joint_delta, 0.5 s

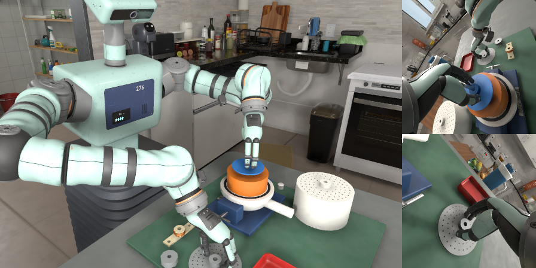R joints 84 59 -82 100 -147 72 -127, 584 -176 27, 0 0 -100, 100 0 0, 34, tips 13 15 105, 20 62 106, 5 62 105. L joints 75 38 -41 99 97 -97 46, 527 25 148, 0 0 -100, -65 76 0, 28, tips 13 -18 105, 20 -59 105, 6 -59 105. Torso joints 239. Base. Camera 848 -534 491, -59 70 -40, 76 65 0

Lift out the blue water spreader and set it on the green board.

R500501500500501500499501t499500500i500501500m500502500 L495498499500494504497477t500492499i500507499m500507499 B500500500
